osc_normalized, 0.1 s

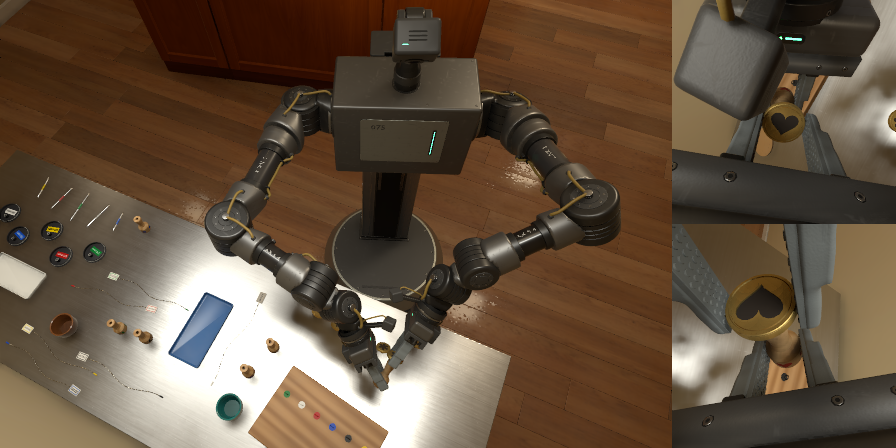R 699 -33 191, 60 48 -64, 72 4 70, 30. L 654 -6 234, 61 -49 -62, -66 11 -74, 39. Base. Camera 873 -79 1275, -46 -7 -88, -7 100 -4

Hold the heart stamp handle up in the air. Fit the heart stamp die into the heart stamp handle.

[0.000, 0.000, 0.000, 0.000, 0.000, 0.000, 0.99, 0.018, -0.014, -0.016, 0.000, 0.000, 0.000, 1.00, 0.000, 0.000, 0.000]
